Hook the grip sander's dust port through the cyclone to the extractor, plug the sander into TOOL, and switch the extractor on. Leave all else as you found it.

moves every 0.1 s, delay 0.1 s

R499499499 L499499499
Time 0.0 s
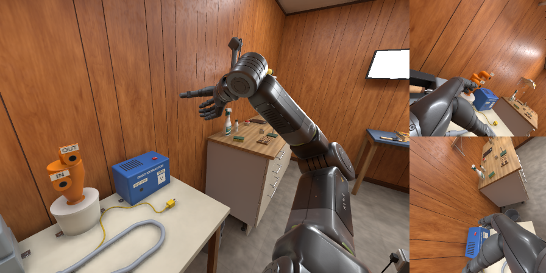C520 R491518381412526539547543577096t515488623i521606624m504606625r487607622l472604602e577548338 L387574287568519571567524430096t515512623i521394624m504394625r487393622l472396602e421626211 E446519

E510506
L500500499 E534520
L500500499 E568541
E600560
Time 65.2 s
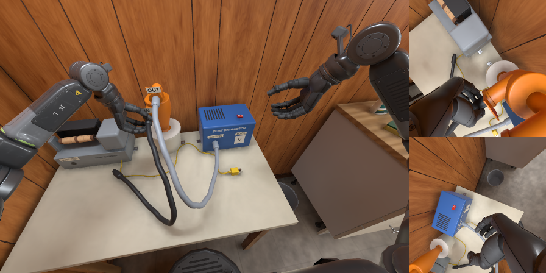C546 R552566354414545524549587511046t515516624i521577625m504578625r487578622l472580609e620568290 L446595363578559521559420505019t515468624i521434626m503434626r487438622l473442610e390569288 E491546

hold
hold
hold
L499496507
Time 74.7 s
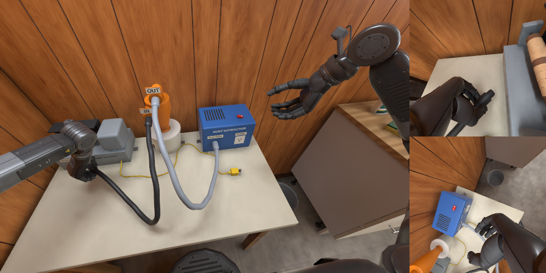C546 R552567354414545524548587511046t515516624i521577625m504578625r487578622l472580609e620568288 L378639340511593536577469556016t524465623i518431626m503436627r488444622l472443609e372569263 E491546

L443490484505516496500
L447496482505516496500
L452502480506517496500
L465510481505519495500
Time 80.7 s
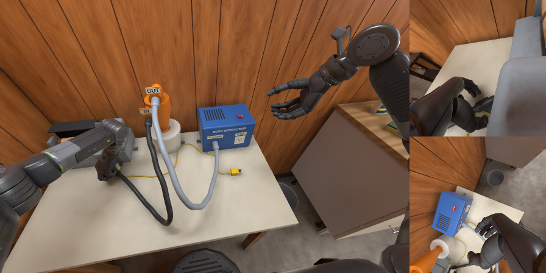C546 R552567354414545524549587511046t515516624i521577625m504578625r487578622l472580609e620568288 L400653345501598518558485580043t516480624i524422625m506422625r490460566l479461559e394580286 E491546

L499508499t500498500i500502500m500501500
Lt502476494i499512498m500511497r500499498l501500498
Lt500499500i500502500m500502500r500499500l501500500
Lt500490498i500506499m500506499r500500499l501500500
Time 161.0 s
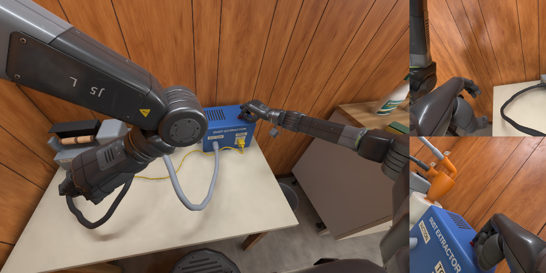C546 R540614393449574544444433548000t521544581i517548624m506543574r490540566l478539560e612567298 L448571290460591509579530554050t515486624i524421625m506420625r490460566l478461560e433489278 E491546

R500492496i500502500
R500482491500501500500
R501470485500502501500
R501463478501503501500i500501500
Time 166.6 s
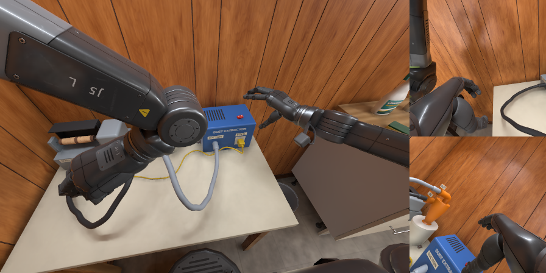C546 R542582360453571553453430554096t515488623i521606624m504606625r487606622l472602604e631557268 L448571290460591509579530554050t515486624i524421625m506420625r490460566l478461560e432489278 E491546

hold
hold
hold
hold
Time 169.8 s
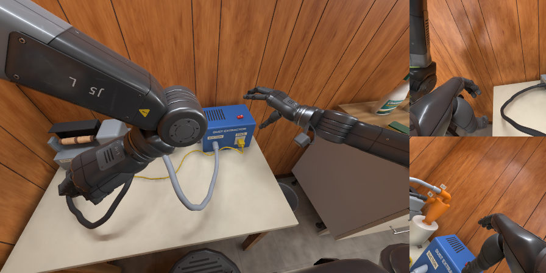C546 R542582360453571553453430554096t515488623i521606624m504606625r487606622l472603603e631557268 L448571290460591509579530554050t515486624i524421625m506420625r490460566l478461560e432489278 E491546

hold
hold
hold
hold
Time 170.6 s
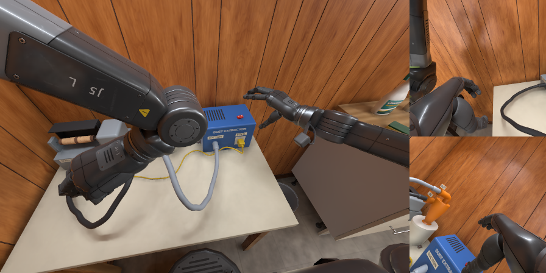C546 R542582360453571553453430554096t515488623i521606624m504606625r487606622l472603603e631557268 L448571290460591509579530554050t515486624i524421625m506420625r490460566l478461560e432489278 E491546

hold
hold
hold
hold
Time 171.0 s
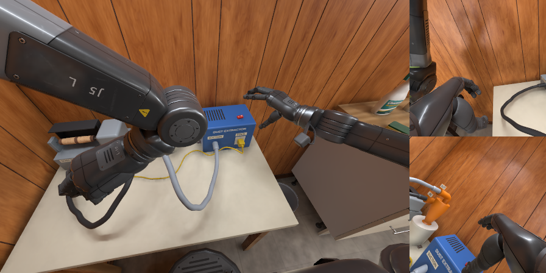C546 R542582360453571553453430554096t515488623i521606624m504606625r487606622l472603603e631557268 L448571290460591509579530554050t515486624i524421625m506420625r490460566l478461560e432489278 E491546

hold
hold
hold
hold
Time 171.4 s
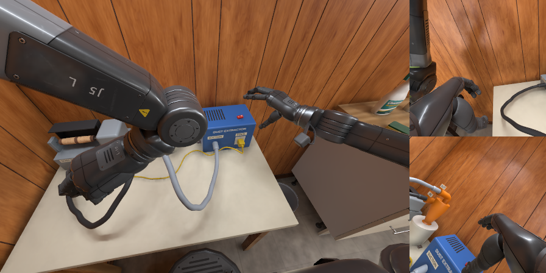C546 R542582360453571553453430554096t515488623i521606624m504606625r487606622l472603603e631557268 L448571290460591509579530554050t515486624i524421625m506420625r490460566l478461560e432489278 E491546

hold
hold
hold
hold
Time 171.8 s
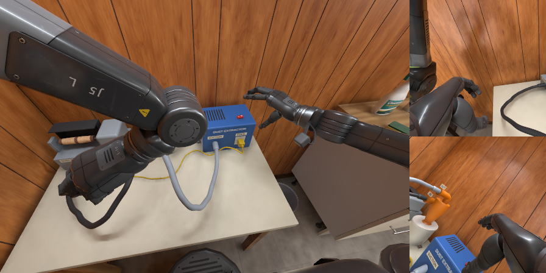C546 R542582360453571553453430554096t515488623i521606624m504606625r487606622l472603603e631557268 L448571290460591509579530554050t515486624i524421625m506420625r490460566l478461560e432489278 E491546

hold
hold
hold
hold
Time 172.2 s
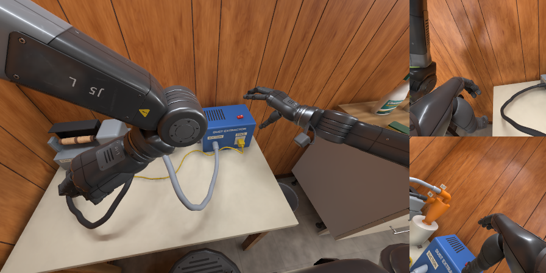C546 R542582360453571553453430554096t515488623i521606624m504606625r487606622l472603603e631557268 L448571290460591509579530554050t515486624i524421625m506420625r490460566l478461560e432489278 E491546

hold
hold
hold
hold
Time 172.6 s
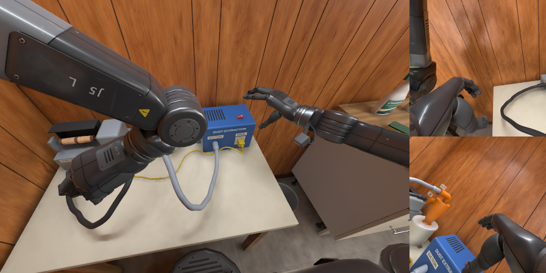C546 R542582360453571553453430554096t515488623i521606624m504606625r487606622l472603603e631557268 L448571290460591509579530554050t515486624i524421625m506420625r490460566l478461560e432489278 E491546

hold
hold
hold
hold
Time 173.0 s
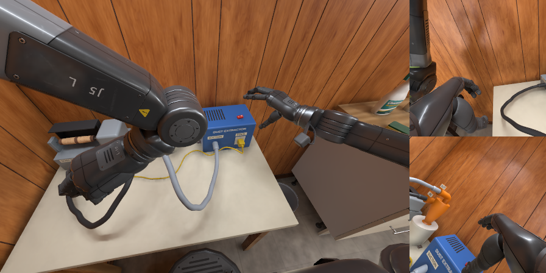C546 R542582360453571553453430554096t515488623i521606624m504606625r487606622l472603603e631557268 L448571290460591509579530554050t515486624i524421625m506420625r490460566l478461560e432489278 E491546

hold
hold
hold
hold
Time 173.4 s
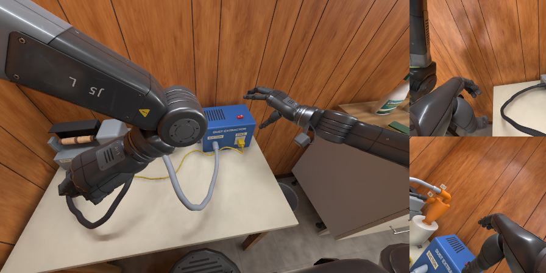C546 R542582360453571553453430554096t515488623i521606624m504606625r487606622l472603603e631557268 L448571290460591509579530554050t515486624i524421625m506420625r490460566l478461560e432489278 E491546

hold
hold
hold
hold
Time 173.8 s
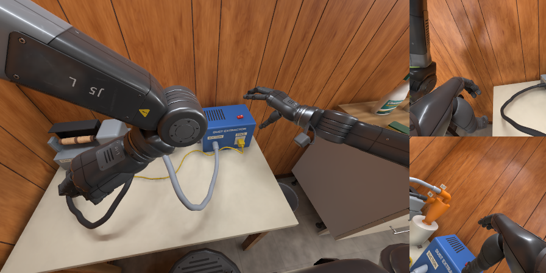C546 R542582360453571553453430554096t515488623i521606624m504606625r487606622l472603603e631557268 L448571290460591509579530554050t515486624i524421625m506420625r490460566l478461560e432489278 E491546

hold
hold
hold
hold
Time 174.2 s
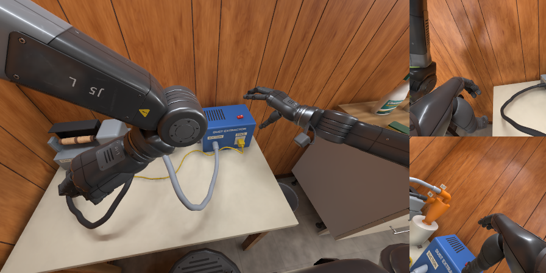C546 R542582360453571553453430554096t515488623i521606624m504606625r487606622l472603603e631557268 L448571290460591509579530554050t515486624i524421625m506420625r490460566l478461560e432489278 E491546

hold
hold
hold
hold
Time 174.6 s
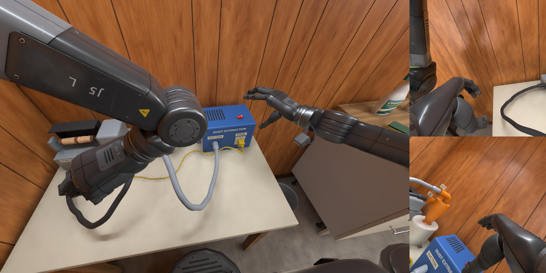C546 R542582360453571553453430554096t515488623i521606624m504606625r487606622l472603603e631557268 L448571290460591509579530554050t515486624i524421625m506420625r490460566l478461560e432489278 E491546

hold
hold
hold
hold
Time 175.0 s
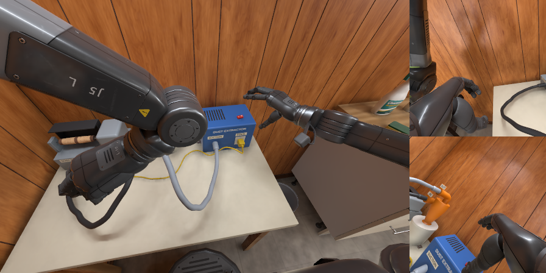C546 R542582360453571553453430554096t515488623i521606624m504606625r487606622l472603603e631557268 L448571290460591509579530554050t515486624i524421625m506420625r490460566l478461560e432489278 E491546

hold
hold
hold
hold
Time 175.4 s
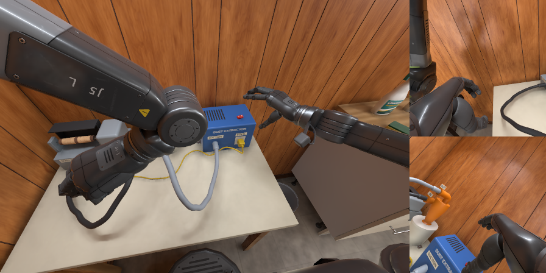C546 R542582360453571553453430554096t515488623i521606624m504606625r487606622l472603603e631557268 L448571290460591509579530554050t515486624i524421625m506420625r490460566l478461560e432489278 E491546

hold
hold
hold
hold
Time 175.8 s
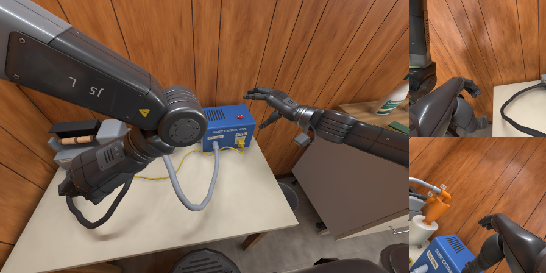C546 R542582360453571553453430554096t515488623i521606624m504606625r487606622l472603603e631557268 L448571290460591509579530554050t515486624i524421625m506420625r490460566l478461560e432489278 E491546

hold
hold
hold
hold
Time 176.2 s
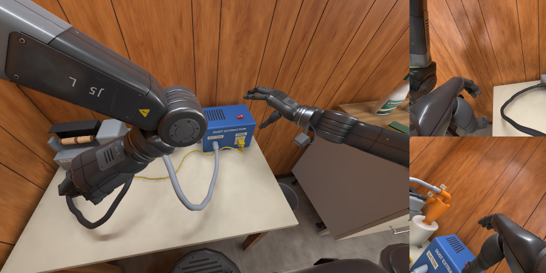C546 R542582360453571553453430554096t515488623i521606624m504606625r487606622l472603603e631557268 L448571290460591509579530554050t515486624i524421625m506420625r490460566l478461560e432489278 E491546

done
